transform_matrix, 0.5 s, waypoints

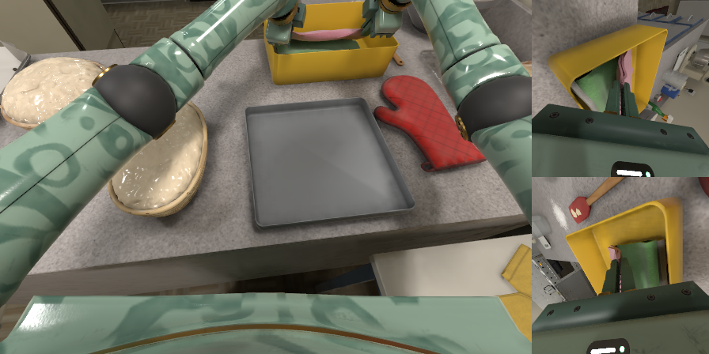R 774 -260 100, 60 1 -80, -80 -3 -60, 4. L 740 -55 114, 68 -21 -70, 67 -20 72, 4. Base. Head 0 60. Camera 149 0 415, 50 0 -87, 0 -100 0
right matrix: 0.028 -0.797 0.603 0.774 -1.000 -0.026 0.013 -0.260 0.005 -0.604 -0.797 0.100; gripper: 0.004
left matrix: 0.291 0.668 0.685 0.740 0.957 -0.203 -0.208 -0.055 0.000 0.716 -0.699 0.114; gripper: 0.004
base: 0.000 0.000 0.000
head: 0.002 1.049

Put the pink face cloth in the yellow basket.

right matrix: 0.028 -0.839 0.544 0.766 -1.000 -0.023 0.016 -0.262 0.000 -0.544 -0.839 0.092; gripper: 0.003
left matrix: 0.291 0.712 0.639 0.732 0.957 -0.217 -0.193 -0.057 0.001 0.667 -0.745 0.106; gripper: 0.000
head: -0.005 1.048
